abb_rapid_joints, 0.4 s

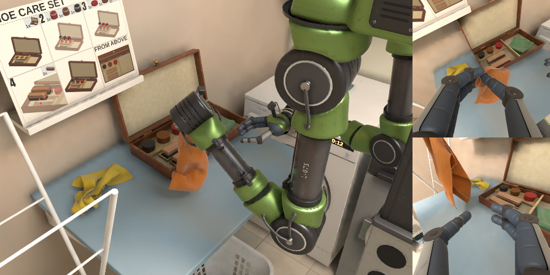R joints 14 -17 109 76 -102 10, 435 -84 1046, 65 69 -31, 73 -69 0, 35, tips 0 -27 146, 12 25 147, -12 25 146. L joints 11 -8 142 55 -110 52, 471 151 1195, 77 -28 -58, -50 -82 -28, 0, tips 0 6 146, 12 -3 146, -12 -6 148. Torso joints 769. Base. Camera -179 808 1815, 53 -61 -59, -75 -66 -1
T_ROB_R: MoveAbsJ [14.3,-17.3,109.2,76.4,-102.3,10.5], vmax, fine, tool0;
T_ROB_R: g_MoveTo 34.9;
T_ROB_R: Set_thumb [0.0,-26.8,145.6];
T_ROB_R: Set_index [11.5,25.2,146.8];
T_ROB_R: Set_middle [-11.5,25.2,146.3];
T_ROB_L: MoveAbsJ [11.0,-8.0,141.8,55.5,-110.2,52.1], vmax, fine, tool0;
T_ROB_L: g_MoveTo 0.0;
T_ROB_L: Set_thumb [0.0,5.6,146.1];
T_ROB_L: Set_index [11.5,-3.0,146.3];
T_ROB_L: Set_middle [-11.5,-5.7,148.1];
Set_torso [769.2];
Set_base [0.0,0.0,0.0];

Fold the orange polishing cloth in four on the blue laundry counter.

T_ROB_R: MoveAbsJ [11.2,-16.3,106.1,75.7,-102.3,8.7], vmax, fine, tool0;
T_ROB_R: Set_thumb [0.0,-26.2,146.0];
T_ROB_R: Set_index [11.5,25.0,146.0];
T_ROB_R: Set_middle [-11.5,25.1,146.4];
T_ROB_L: MoveAbsJ [11.4,-6.5,142.9,56.7,-110.8,53.4], vmax, fine, tool0;
T_ROB_L: Set_thumb [0.0,-22.1,128.8];
T_ROB_L: Set_index [11.5,16.9,134.9];
T_ROB_L: Set_middle [-11.5,19.1,134.3];
